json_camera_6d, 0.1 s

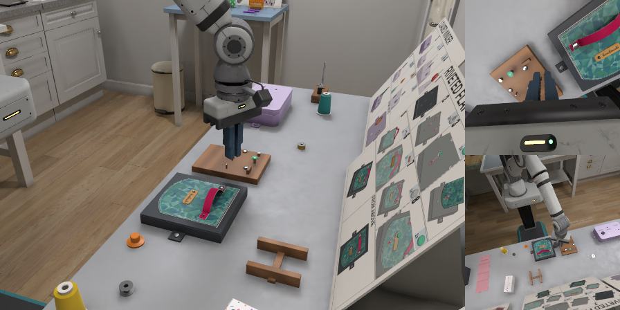R 1 -8 827, -1 87 50, -76 32 -57, 7. Camera 472, 2 -87 -49
{"arm": {"position": [0.001, -0.008, 0.827], "rotation": [0.651, 0.382, -0.656, -0.759, 0.318, -0.567], "gripper": 0.007}}

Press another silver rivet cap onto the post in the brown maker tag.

{"arm": {"position": [0.023, -0.010, 0.852], "rotation": [0.666, 0.375, -0.645, -0.746, 0.327, -0.580], "gripper": 0.020}}
